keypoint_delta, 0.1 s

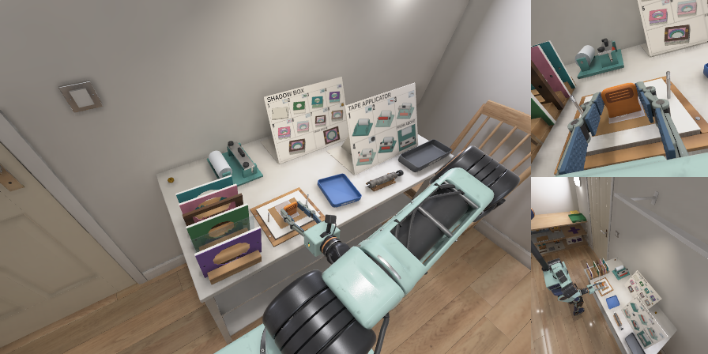R 99 703 519, -48 23 84, 87 0 50, 57. Base. Head -29 46. Camera 766, 0 72 70, 100 0 0

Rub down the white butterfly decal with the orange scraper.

R505501492512506506492506494 B500500500
